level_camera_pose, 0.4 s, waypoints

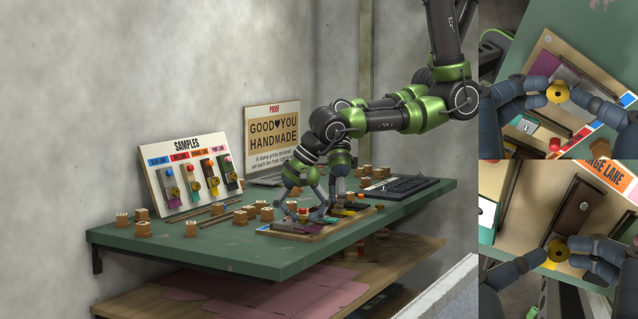R 250 397 1721, 0 100 6, 2 -6 100, 22, tips 0 -21 128, 12 18 130, -12 18 130. L 147 397 1571, 6 100 -1, -99 6 10, 23, tips 0 21 130, 12 -19 131, -12 -19 131. Base. Camera 435, 0 16 99, 100 1 0
R562599680500600506502494600022t500500500i500500500m500500500 L537599643506600499401506510023t500500500i500500500m500500500 B500500500

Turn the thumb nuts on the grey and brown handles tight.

R562599680495600503419494558015t500503502i500496501m500496501 L536600643506600500401506508003t500493496i500505498m500506498 B500501500
